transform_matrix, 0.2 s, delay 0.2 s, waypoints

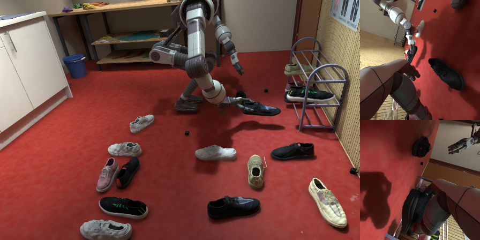R 552 -296 154, 93 -13 -33, 13 99 -1, 62, tips 20 15 153, 30 99 154, 6 97 154. L 471 242 247, 58 1 -81, -1 100 1, 108, tips 21 6 153, 30 -122 155, 6 -122 155. Base. Camera 470 -2038 1109, -23 83 -51, 97 21 -11
right matrix: -0.333 0.130 0.934 0.552 0.033 0.991 -0.127 -0.296 -0.942 -0.011 -0.334 0.154; gripper: 0.062; thumb: 0.020 0.015 0.153; index: 0.030 0.099 0.154; middle: 0.006 0.097 0.154
left matrix: -0.815 -0.006 0.580 0.471 0.000 1.000 0.010 0.242 -0.580 0.008 -0.815 0.247; gripper: 0.108; thumb: 0.021 0.006 0.153; index: 0.030 -0.122 0.155; middle: 0.006 -0.122 0.155
base: 0.000 0.000 0.000

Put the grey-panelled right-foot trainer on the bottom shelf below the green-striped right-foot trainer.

right matrix: -0.308 0.139 0.941 0.604 0.036 0.990 -0.135 -0.296 -0.951 -0.008 -0.310 0.143; gripper: 0.048; thumb: 0.020 0.043 0.149; index: 0.029 0.082 0.153; middle: 0.006 0.088 0.152
left matrix: -0.812 -0.010 0.583 0.471 -0.004 1.000 0.011 0.242 -0.584 0.007 -0.812 0.247; gripper: 0.107
